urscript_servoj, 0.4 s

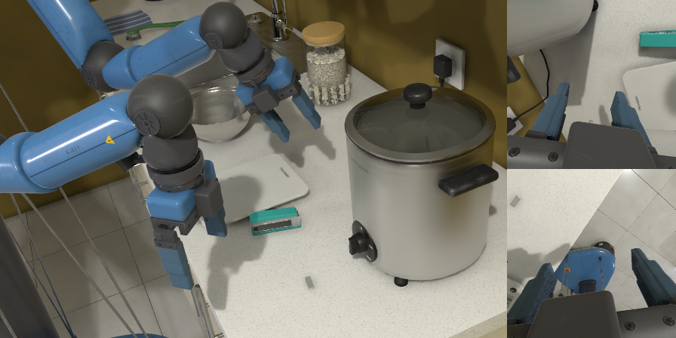R joints -5 34 80 0 -114 5, 616 -165 189, 0 0 -100, 0 -100 0, 94. L joints -10 24 92 -16 -95 -73, 638 177 185, 38 21 -90, -90 -15 -42, 54. Torso joints 845. Camera 1003 -679 726, -40 73 -55, 91 38 -15
servoj([-0.0943, 0.5927, 1.3928, 0.0000, -1.9863, 0.0936]) # right
rq_move(0) # right
servoj([-0.1782, 0.4102, 1.6126, -0.2763, -1.6595, -1.2670]) # left
rq_move(110) # left
set_torso([0.845])

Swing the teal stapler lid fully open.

servoj([-0.3012, 0.2318, 1.7086, -0.4770, -1.4336, -1.8580]) # left
rq_move(150) # left
